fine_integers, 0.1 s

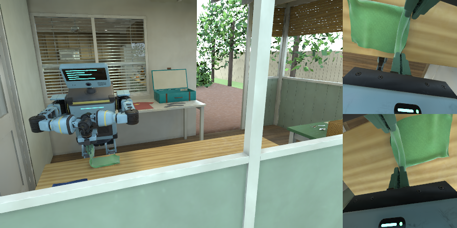R 463 -27 911, -12 1 -99, 1 100 1, 3. L 364 -26 911, 9 1 -100, -1 -100 -1, 2. Base. Camera 1955 144 1547, -93 25 -26, 27 96 -2
46345,-2718,91061,-78,-30194,-161,312,36415,-2561,91094,-31250,97,-1439,248,0,0,0

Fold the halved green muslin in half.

46313,-1083,92010,-91,-30127,-86,522,36348,-906,92066,-31367,98,-1400,461,23,22,1
